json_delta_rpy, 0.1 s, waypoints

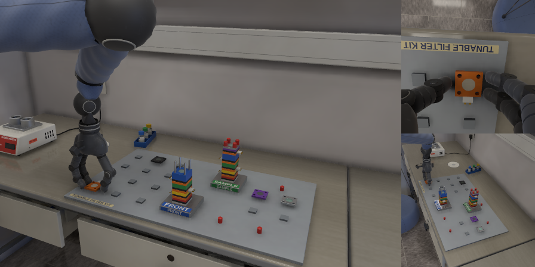R 478 -322 32, 0 1 -100, -40 92 1, 52, tips 0 -38 176, 15 36 178, -15 36 178. Base. Camera 77 -1228 552, 65 68 -34, 73 -68 2

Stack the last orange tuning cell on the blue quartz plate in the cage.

{"arm": {"position": {"x": -0.2, "y": -0.2, "z": -1.2}, "rotation": {"roll": -0.1, "pitch": 0.1, "yaw": 0.3}, "thumb": {"thumb_x": 0.0, "thumb_y": 1.9, "thumb_z": 0.1}, "index": {"index_x": 0.0, "index_y": -1.8, "index_z": 0.1}, "middle": {"middle_x": 0.0, "middle_y": -1.8, "middle_z": 0.0}}, "base": {"forward": -0.2, "left": -0.1, "turn_left": 0.0}}
